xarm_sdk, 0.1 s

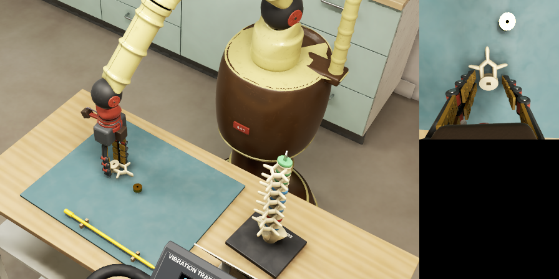R 601 -199 35, -1 0 -100, 99 11 -1, 51. Base. Camera 1500 678 1417, -60 -37 -72, -57 82 5
arm.set_servo_cartesian([600.8, -198.8, 35.0, -179.3, -0.2, 96.3])
arm.set_gripper_position(330)
base.move(0.0, 0.0, 0.0)

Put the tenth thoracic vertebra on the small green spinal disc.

arm.set_servo_cartesian([601.0, -198.7, 35.0, -179.3, -0.2, 96.3])
arm.set_gripper_position(202)
base.move(-0.1, 0.0, 0.0)
